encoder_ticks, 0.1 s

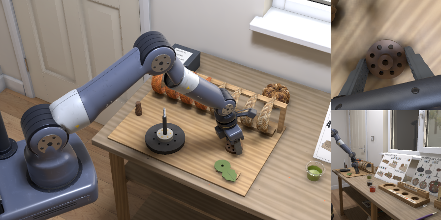R joints 2 69 66 0 31 0, 665 -20 764, 26 -1 -97, -4 -100 0, 61. Torso joints 521. Base. Camera -55 -1100 2115, 29 67 -68, 91 -41 -2
2070,2829,2795,2045,2398,2051,61,521,0,0,2048

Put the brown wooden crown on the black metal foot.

2071,2804,2807,2046,2411,2049,52,521,0,0,2048
